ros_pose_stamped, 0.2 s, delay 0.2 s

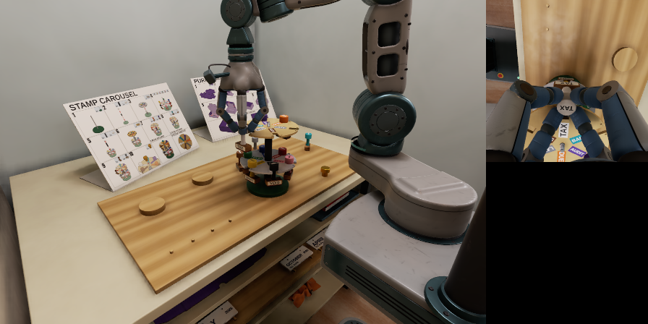R 460 142 231, 0 -1 -100, 80 -60 1, 20, tips 0 -20 157, 19 0 157, 0 19 158, -20 0 157. Base. Camera -85 543 452, 73 -53 -43, -60 -80 -2
pose: {position: {x: 0.4604, y: 0.1417, z: 0.2313}, orientation: {x: 0.895, y: 0.446, z: 0.001, w: 0.003}}
gripper: {position: 0.0201}
thumb: {thumb_x: 0.0000, thumb_y: -0.0199, thumb_z: 0.1570}
index: {index_x: 0.0191, index_y: 0.0000, index_z: 0.1569}
middle: {middle_x: 0.0000, middle_y: 0.0192, middle_z: 0.1578}
ring: {ring_x: -0.0203, ring_y: 0.0000, ring_z: 0.1568}
base: {forward: 0.0000, left: 0.0000, turn_left: 0.000}

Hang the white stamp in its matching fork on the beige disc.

pose: {position: {x: 0.4626, y: 0.1150, z: 0.2300}, orientation: {x: 0.889, y: 0.457, z: 0.001, w: 0.006}}
gripper: {position: 0.0053}
thumb: {thumb_x: 0.0000, thumb_y: -0.0080, thumb_z: 0.1514}
index: {index_x: 0.0024, index_y: 0.0000, index_z: 0.1479}
middle: {middle_x: 0.0000, middle_y: -0.0014, middle_z: 0.1471}
ring: {ring_x: -0.0042, ring_y: 0.0000, ring_z: 0.1487}
